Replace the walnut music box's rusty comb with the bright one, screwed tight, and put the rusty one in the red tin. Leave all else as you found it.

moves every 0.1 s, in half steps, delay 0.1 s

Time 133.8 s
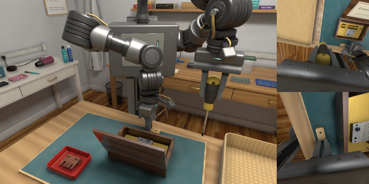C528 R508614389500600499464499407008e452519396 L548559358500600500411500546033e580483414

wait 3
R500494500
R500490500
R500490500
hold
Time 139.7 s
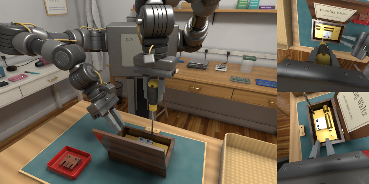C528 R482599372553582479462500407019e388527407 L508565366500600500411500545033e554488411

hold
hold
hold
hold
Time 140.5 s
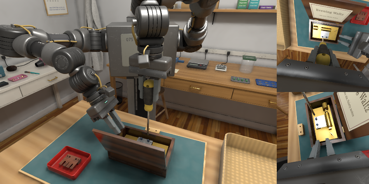C528 R481602372553582479462500407026e388529407 L505565366499600500411499546033e552488410

R500512502
L500500502
hold
hold
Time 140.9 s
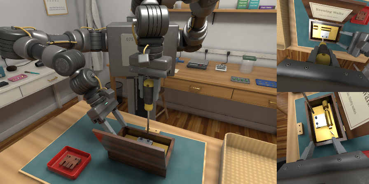C528 R481604372554582478462500407059e387531407 L506565367499600500411500546033e552488410

hold
hold
L502518496
L504534496
L504534496
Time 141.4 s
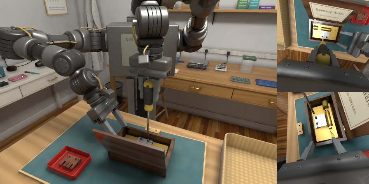C528 R481604372554582478462500407059e387531407 L505565366499600500411500546033e553489410

L502524498500508500500
L500514498500546500500e496494506
L500506498500588498500e491480516
L502506496498612498500
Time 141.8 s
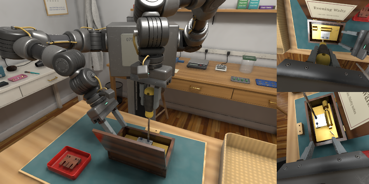C528 R481604372553582478462500407059e387531407 L506571366499600500418499557033e554491408

L502504496500618500500
L502504494500616500500
L502504494500616498500
L500504494500616498500e490496506
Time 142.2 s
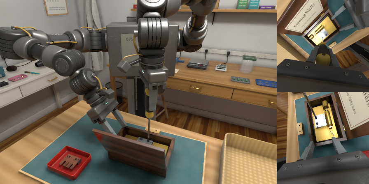C528 R481604372554582478462500407059e387531407 L507572366499600500486500599033e552487412

L500504494500618498500e496504498
L500504494500616500500
L500504494500616500500e498502500
L498504494498616500500e498504498
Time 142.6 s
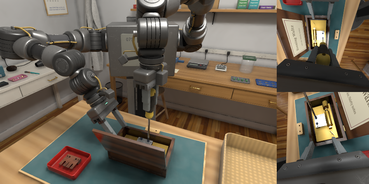C528 R481604372554582478462500407059e387531407 L506572365500600500565500576033e551486413

L498504494500618500500e496504498
L498504494500616500500e496504498
L496506496500616500500e498504496
L496506498498618500500e498504496
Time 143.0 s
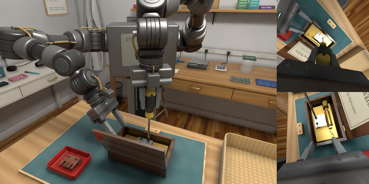C528 R481604372554582478462500407059e387531407 L506572364500600500600500502033e550486413

L496506498498618500500e498502498
L496506498500616500500e498504498
L496506498500616500500e496500500
L496506500500618500500e498500500
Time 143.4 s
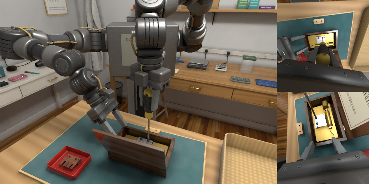C528 R481604372554582478462500407059e387531407 L505572364500600500568500426033e549487412

L498506500500618500500e502502498
L498506500500616500500e504502496
L500506500500618500500e504498500
L500506502500618500500e502498502
